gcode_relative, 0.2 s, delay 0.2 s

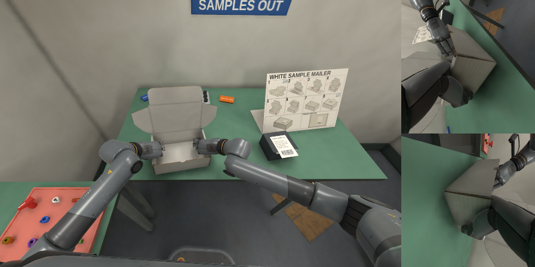R 574 20 37, 76 15 -64, -20 98 -1, 10, tips 19 36 124, 25 62 123, 6 64 122, -14 66 121. L 508 243 43, 51 25 -82, -32 94 8, 4, tips 16 -39 121, 25 -59 123, 6 -60 123, -14 -61 120. Base. Head 3 50. Camera 125 21 650, 64 2 -76, 5 -100 1

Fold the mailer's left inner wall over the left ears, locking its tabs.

T1 G91 G1 X0.0 Y0.0 Z0.0 A0.0 B0.0 C0.0 S0.0
T2 G91 G1 X1.3 Y-0.5 Z0.7 A0.1 B-3.5 C-0.6 S0.6
T2 M100 (thumb) -0.1 1.9 1.1
T2 M100 (index) 0.0 -0.9 1.0
